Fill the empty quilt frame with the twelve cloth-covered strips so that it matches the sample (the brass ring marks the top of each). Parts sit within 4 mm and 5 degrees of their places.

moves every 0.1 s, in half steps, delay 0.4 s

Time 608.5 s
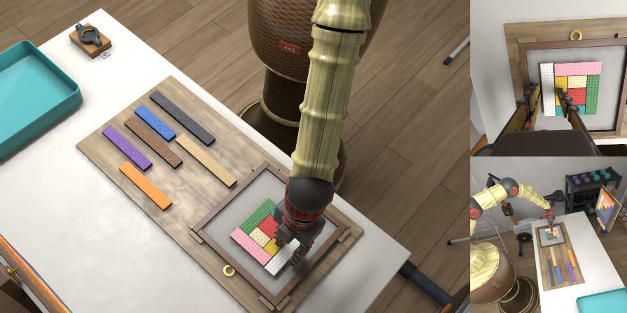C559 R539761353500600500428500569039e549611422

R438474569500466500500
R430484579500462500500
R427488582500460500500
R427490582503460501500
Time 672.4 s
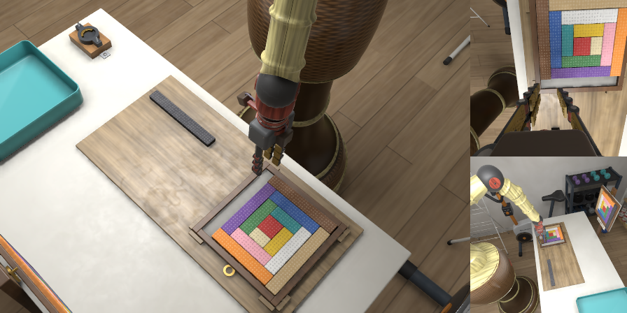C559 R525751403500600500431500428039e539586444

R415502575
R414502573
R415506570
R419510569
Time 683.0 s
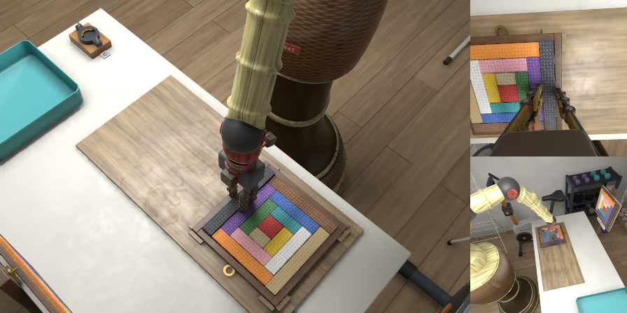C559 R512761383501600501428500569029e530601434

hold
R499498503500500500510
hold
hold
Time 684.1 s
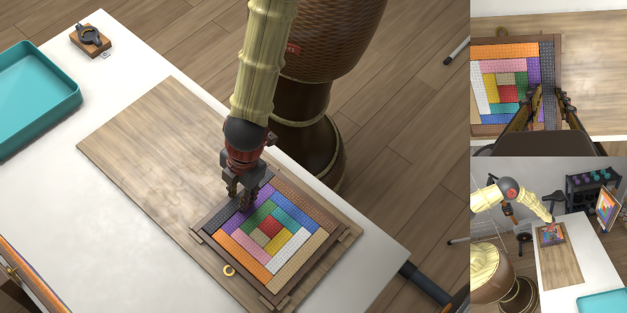C559 R512761384500600500428500569038e530601434

R501488502
R501478502
R499456503
R496438506500500500540
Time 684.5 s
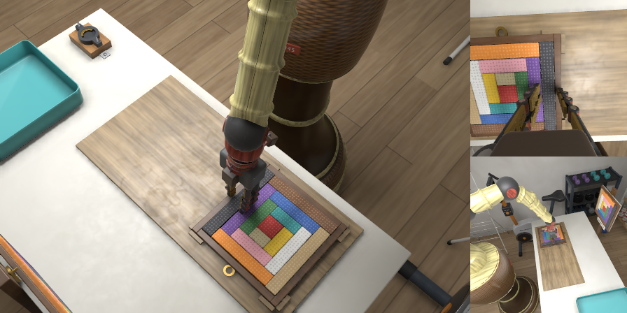C559 R512761384500600500428500569038e531601434

R490418511500500500540
R481408521500500500540
R463410536500500500540
R450426550502500499540
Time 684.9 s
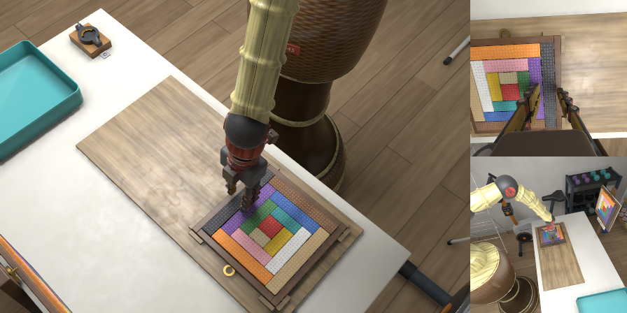C559 R512757383500600500428500569039e531598435

R442454556502500499540
R443478554502500499540
R452492545502500499540
R463496536502500499540
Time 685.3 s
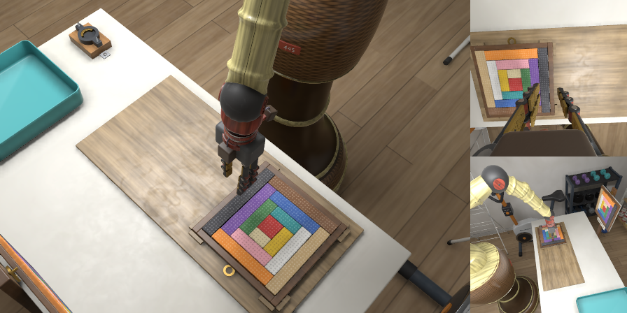C559 R507738389499600499428500569047e530581447

R475498527501500502540
R484498518501500502540
R493496510501500502538
hold
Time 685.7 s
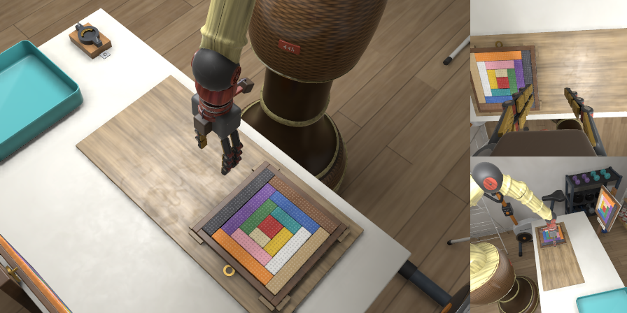C559 R496734398501600500428501569081e525578453

hold
hold
hold
hold
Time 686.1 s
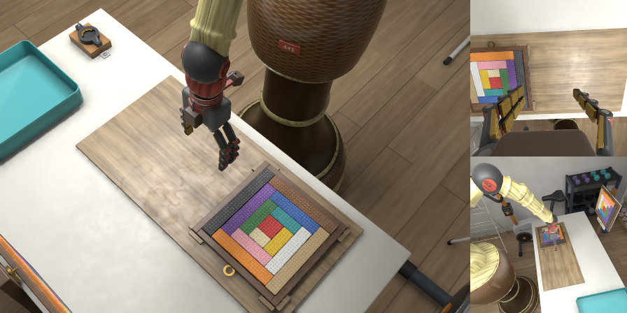C559 R493734401500600500428500569116e524578454

hold
hold
hold
hold
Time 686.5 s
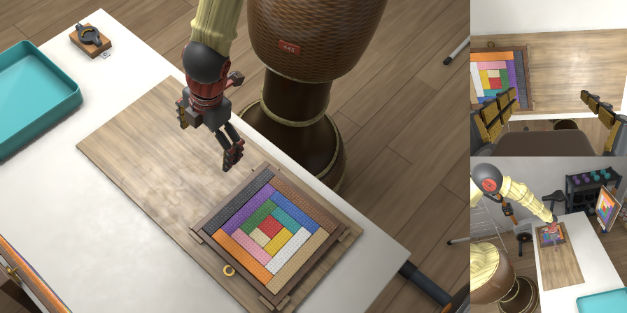C559 R493734401500600500428500569132e524578454

hold
hold
hold
hold
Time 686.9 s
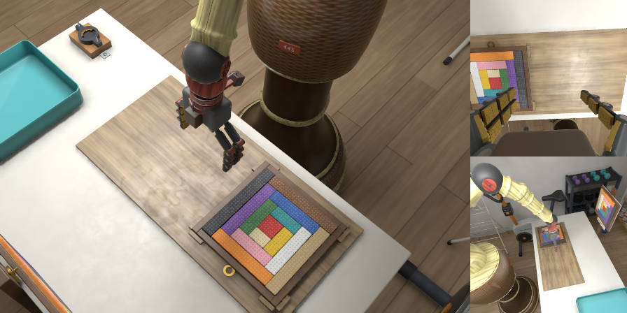C559 R493734401500600500428500569132e524578454

hold
hold
hold
hold
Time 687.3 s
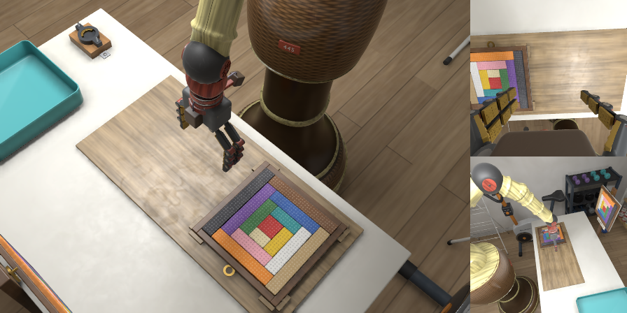C559 R493734401500600500428500569132e524578454

done
